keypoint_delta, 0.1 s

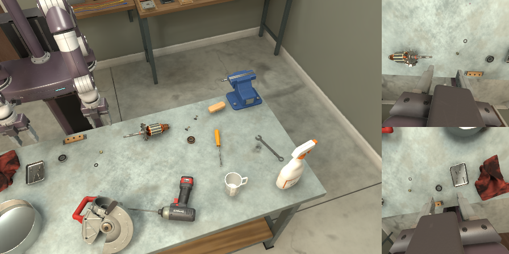R -692 892 656, 8 99 -6, -97 7 -25, 56. L -407 897 745, 0 100 0, -99 0 -17, 56. Base. Camera 2007, -3 78 62, 100 3 0

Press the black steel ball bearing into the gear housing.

R529517472525487472525501481 L450523492497499512500500487 B500500500
